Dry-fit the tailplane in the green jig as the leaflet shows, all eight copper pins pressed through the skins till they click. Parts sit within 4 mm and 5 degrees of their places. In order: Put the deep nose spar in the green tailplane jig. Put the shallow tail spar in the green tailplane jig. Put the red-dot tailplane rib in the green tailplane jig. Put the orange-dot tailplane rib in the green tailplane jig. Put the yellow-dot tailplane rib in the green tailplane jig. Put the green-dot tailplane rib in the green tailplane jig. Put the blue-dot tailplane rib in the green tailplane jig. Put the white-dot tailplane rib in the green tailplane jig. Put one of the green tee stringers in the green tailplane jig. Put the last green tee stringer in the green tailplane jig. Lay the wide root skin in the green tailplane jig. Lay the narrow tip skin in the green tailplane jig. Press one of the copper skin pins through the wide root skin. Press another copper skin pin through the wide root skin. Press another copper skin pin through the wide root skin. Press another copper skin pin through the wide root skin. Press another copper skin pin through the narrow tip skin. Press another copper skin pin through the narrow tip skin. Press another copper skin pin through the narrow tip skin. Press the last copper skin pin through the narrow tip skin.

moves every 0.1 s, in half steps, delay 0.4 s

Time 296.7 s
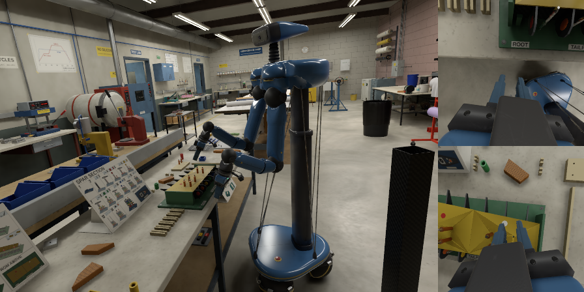C514 R446622664452588498498501600024e537611691 L484643560469594514540500592026e565617593

R449522597501500498500
R449522597
R449522597
R450522595
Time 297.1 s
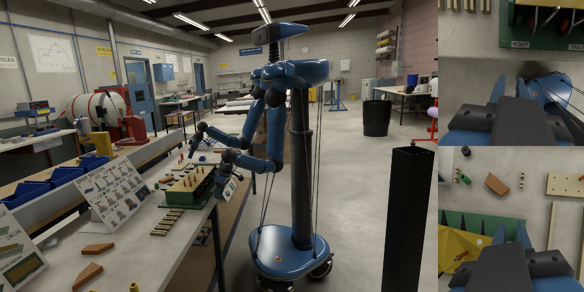C514 R435625685453588498498501600024e532610698 L484643560469594514540500592026e565617593

R450522595
R450522595
R449522597
R450520595
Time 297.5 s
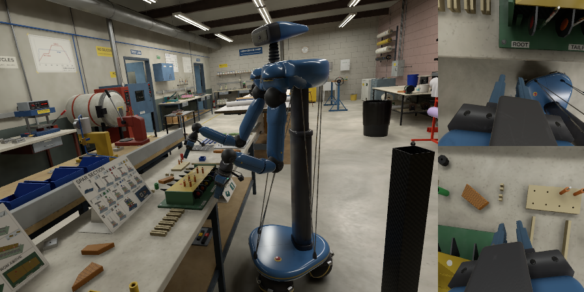C514 R423630707453588499498501600024e525607705 L484643560469594514540500592026e565617593

R451520591
R456518585
R466514565
R479508541
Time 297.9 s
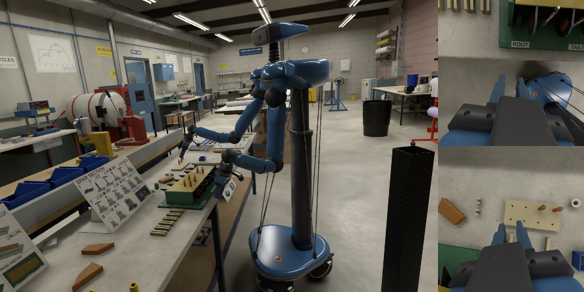C514 R412635728453588499498501600024e516601714 L484643560469594514540500592026e565617593

R488504519
R496500505
hold
hold
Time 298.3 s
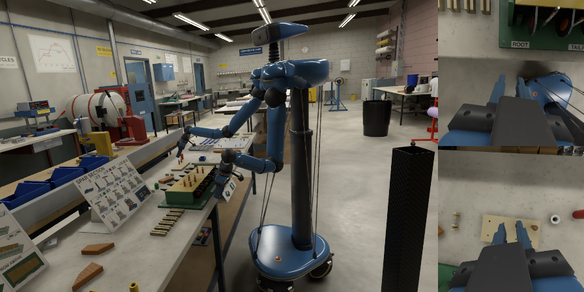C514 R403639746453588499498501600024e506591723 L484643560469594513540500592026e565617593

hold
hold
R501512498
R501524498
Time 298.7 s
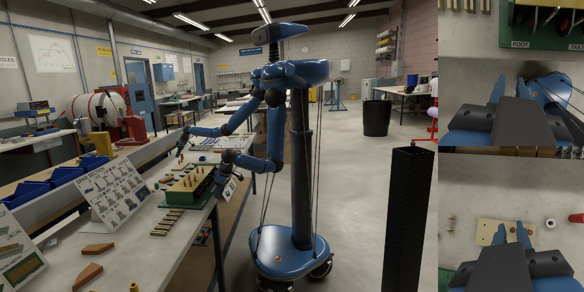C514 R401640749453588499498500600024e505589724 L484643560469594514540500592026e565617593

R501536498
R500542500
R500540500
R500530500
R500520500
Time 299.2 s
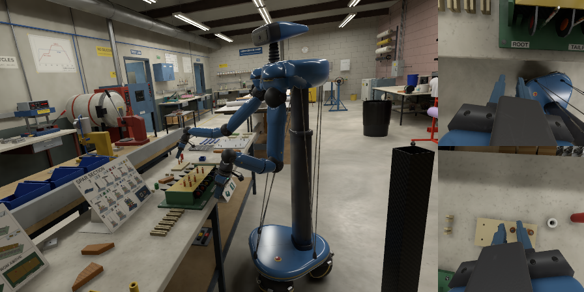C514 R401642749453588499498500600024e505589724 L484643560469594513540500592026e565617593

R500512500
hold
hold
hold
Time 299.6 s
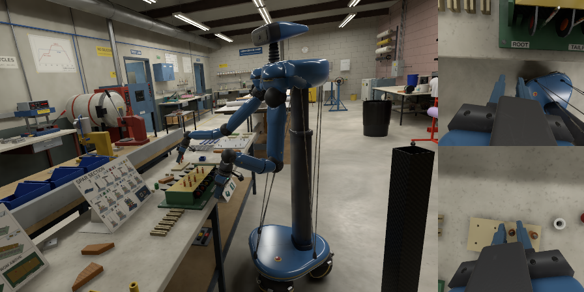C514 R401651749453588499498500600024e504588724 L484643560469594513540500592026e565617593

hold
hold
R500500500500500500475
hold
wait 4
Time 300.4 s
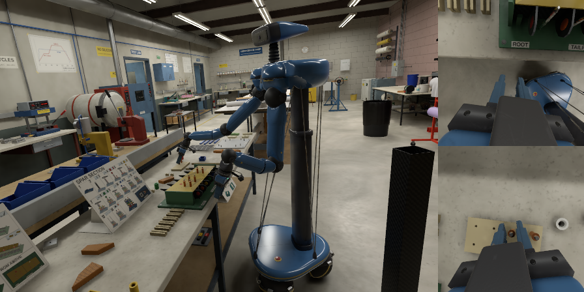C514 R401652749453588499498500600024e504588725 L484643560469594513540500592026e565617593

R501496498
R501490498
R500478500
R502460501
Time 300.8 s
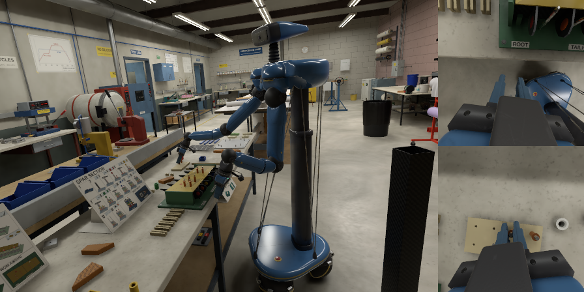C514 R401653749453588499498500600012e504588725 L484643560469594513540500592026e565617593

R504446495
R509436484
R522440464
R535456441
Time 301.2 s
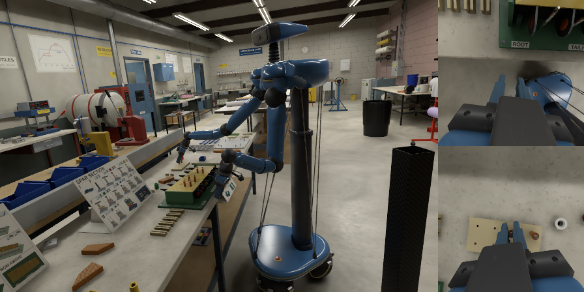C514 R401650749453588499498500600012e504589724 L484643560469594513540500592026e565617593

R545472424
R551482413
R555486408
R556488407
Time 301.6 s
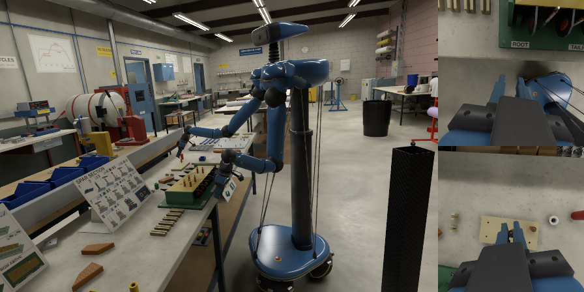C514 R404638745453588499498500600012e507593722 L484643560469594513540500592026e565617593

R554488406
R553488407
R555488408
R555488408
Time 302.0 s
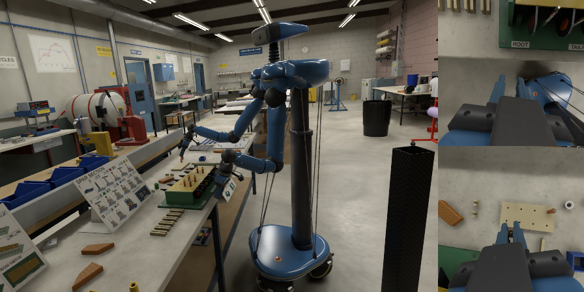C514 R414632727453588499498500600012e518602713 L484643560469594513540500592026e565617593

R555486408500500500500
R553486407
R553486407
R555488408
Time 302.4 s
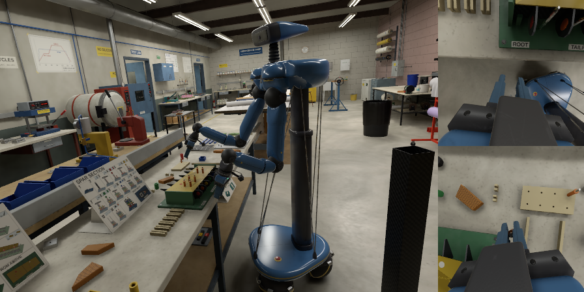C514 R426630707453588499498500600012e528608705 L484643560469594513540500592026e565617593

R555488408
R553486410
R549492419
R541504433
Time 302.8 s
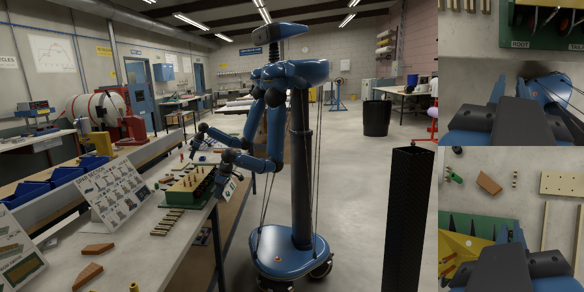C514 R438626687453588500499500600012e536612698 L484643560469594513540500592026e565617593

R528516453
R514528475
R504532491
R501524498
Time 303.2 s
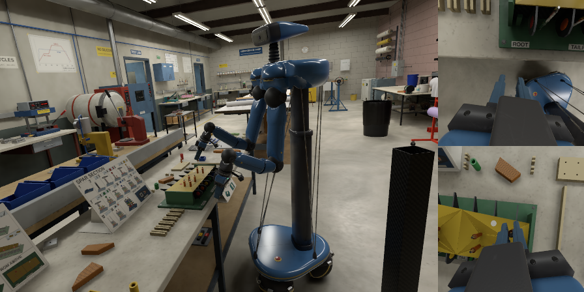C514 R450624667453588500499500600012e541613693 L484643560469594513540500592026e565617593

R500512500
hold
hold
hold
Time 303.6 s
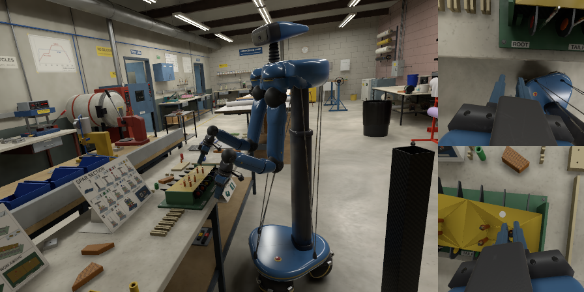C514 R454629661453588499499500600012e545614693 L484643560469594513540500592026e565617593

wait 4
R500504500
R498510499496500499500
R501518498
R501526498497500500500
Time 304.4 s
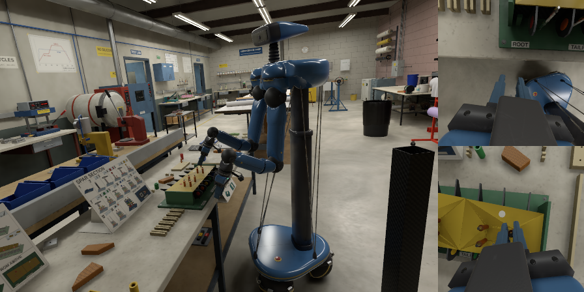C514 R454631661453588499499500600012e546614693 L484643560469594513540500592026e565617593

R500534500
R502546501
R502544501
R502532501
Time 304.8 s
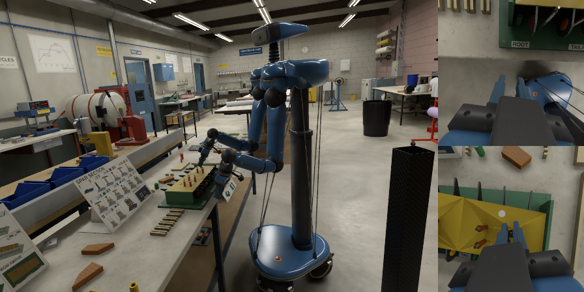C514 R454634660453588498499502600012e546614694 L484643560469594513540500592026e565617593

hold
R502532501
R502534501
hold
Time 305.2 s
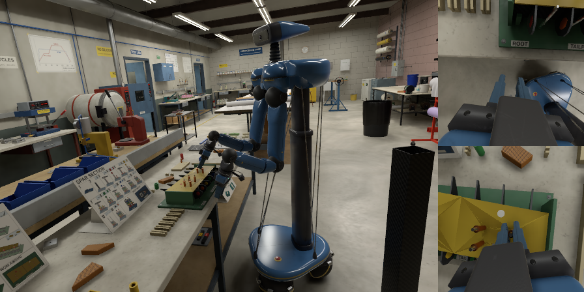C514 R454637660451587497499503600012e549615695 L485643560468594513540500592026e565617593

hold
hold
R497504500501500496512
R499504502
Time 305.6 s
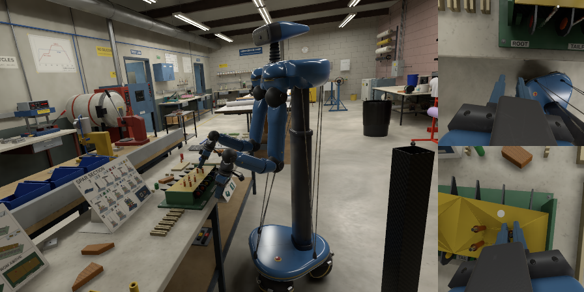C514 R454637660451587497499503600012e549615695 L485643560468594513540500592026e565617593

R497504500500500497500
R502502501
R500492500
R500482500
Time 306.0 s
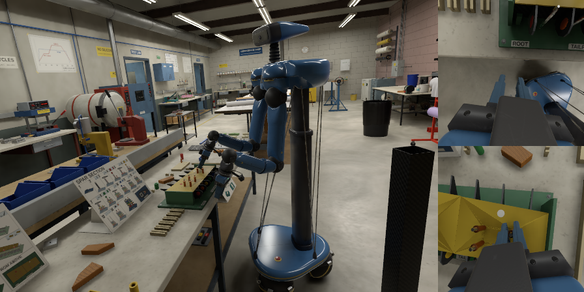C514 R453637660452588497499502600012e548615694 L484643560469594513540500592026e565617593

R498466503
R494450511
R485450529
R477462550
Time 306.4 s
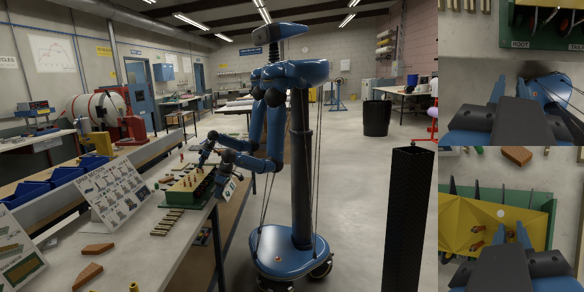C514 R453636660453588497499503600024e548615694 L484643560469594513540500592026e565617593

R467482570
R459502584
R454512591503500500500
R453514592
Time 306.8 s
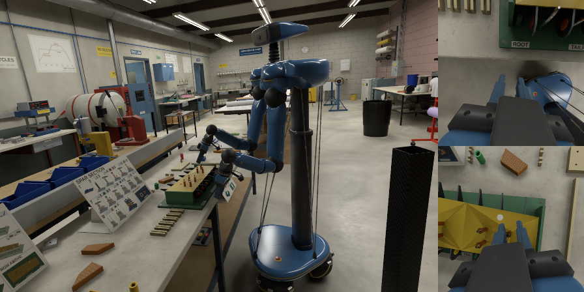C514 R451626665453588497499503600024e544614693 L484643560469594514540500592026e565617593

R455516592
R455516592
R455514592
R455516592
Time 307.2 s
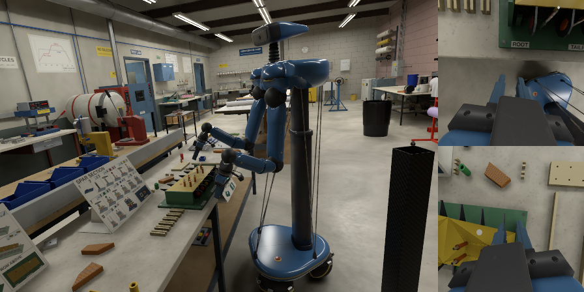C514 R442627683453588498498502600024e539613697 L484643560469594514540500592026e565617593

R455516592
R455516592
R455514592
R455514592
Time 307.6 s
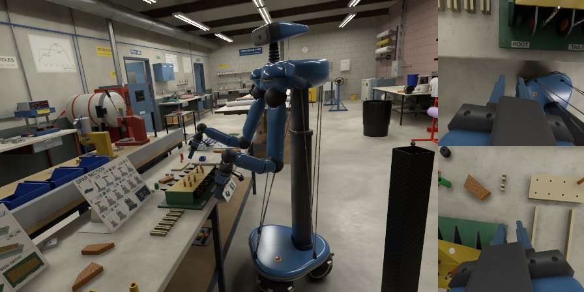C514 R432630704453588498498502600024e534611703 L484643560469594514540500592026e565617593

R455514589503500500500
R455516592
R455514592
R455514589
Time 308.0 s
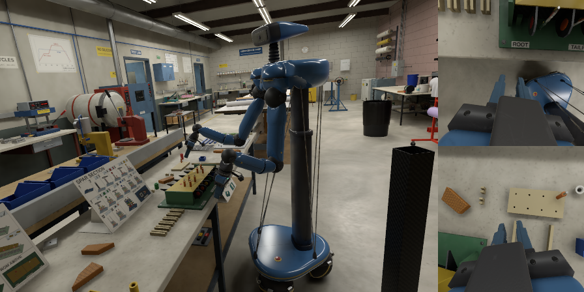C514 R422634724453588498498502600024e526607710 L484643560469594514540500592026e565617593

R457514583
R463512575
R473508555502500501500
R483504532
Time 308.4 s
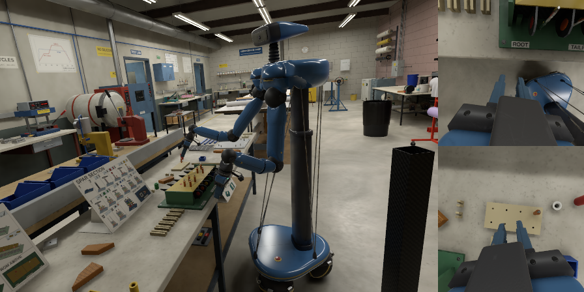C514 R412638744454589499498501600024e516600719 L484643560469594514540500592026e565617593

R493502512
R498498503
hold
hold
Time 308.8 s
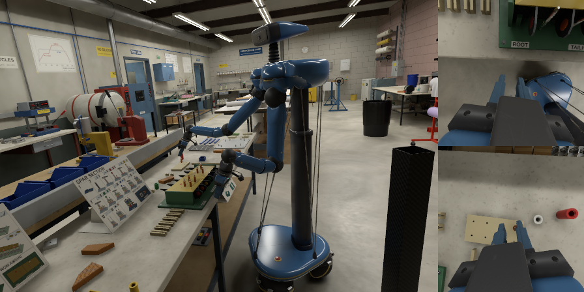C514 R405640758453588499498501600024e507590728 L484643560469594513540500592026e565617593

hold
R502512501
R502524501
R500536500
R499542502
